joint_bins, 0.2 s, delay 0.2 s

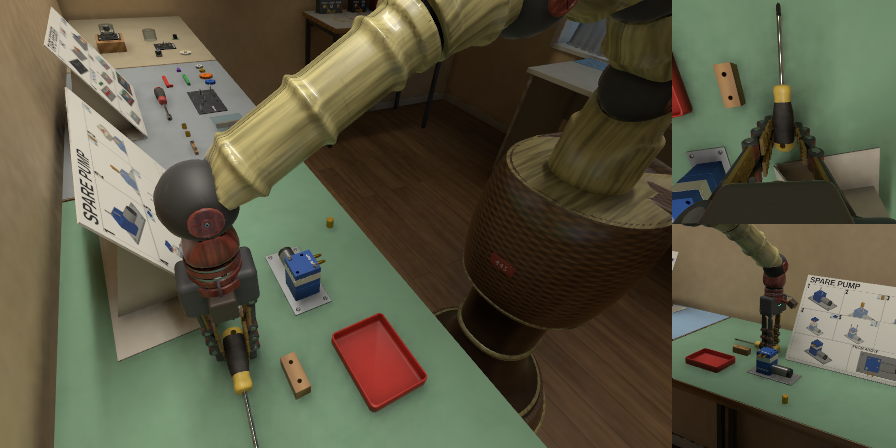R joints 6 44 38 41 0 58 -86, 786 -71 27, 0 0 -100, 99 -17 -1, 32. Torso joints 263. Camera 835 240 533, -44 -62 -66, -85 53 6

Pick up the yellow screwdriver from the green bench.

118 122 129 129 100 136 140 51 129
